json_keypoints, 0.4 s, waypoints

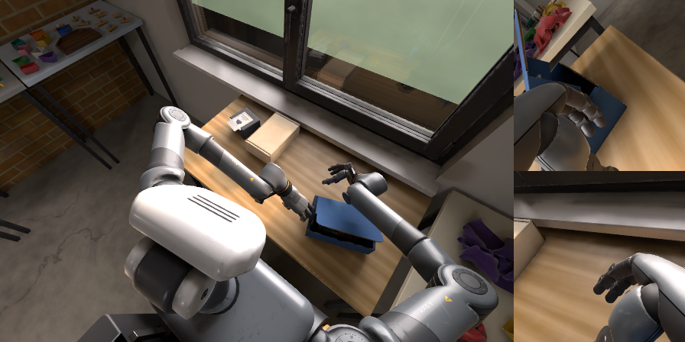R 602 32 821, -30 65 -70, 94 9 -32, 64, tips 17 7 123, 27 87 125, 6 87 125, -16 88 121. L 399 54 800, 13 0 -99, -4 100 -1, 50, tips 16 -14 124, 27 -81 125, 6 -79 125, -16 -80 121. Base. Camera 86 -89 1672, 36 38 -85, 63 -77 -7
{"right": {"points": [637.5, -46.8, 905.0, 562.1, 27.7, 834.7, 641.4, 35.4, 808.0], "thumb": [16.8, 6.6, 123.5], "index": [27.2, 86.9, 125.1], "middle": [5.6, 87.3, 124.7], "ring": [-16.2, 87.5, 120.9]}, "left": {"points": [383.8, 54.3, 918.7, 397.7, 89.0, 799.4, 400.2, 19.0, 799.9], "thumb": [16.5, -13.7, 123.5], "index": [26.6, -80.9, 124.8], "middle": [5.6, -79.4, 124.6], "ring": [-15.6, -80.1, 120.5]}, "base": [0.0, 0.0, 0.000]}

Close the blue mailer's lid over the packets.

{"right": {"points": [637.4, -46.9, 905.4, 561.8, 27.6, 835.3, 641.4, 35.3, 808.4], "thumb": [16.8, 6.4, 123.8], "index": [27.3, 87.3, 125.1], "middle": [5.6, 87.3, 124.9], "ring": [-16.3, 87.3, 120.9]}, "left": {"points": [395.8, 55.0, 894.3, 411.0, 89.9, 775.1, 413.0, 19.6, 775.6], "thumb": [16.6, -13.7, 123.5], "index": [26.7, -79.6, 125.0], "middle": [5.6, -79.9, 124.3], "ring": [-15.5, -80.3, 121.5]}}
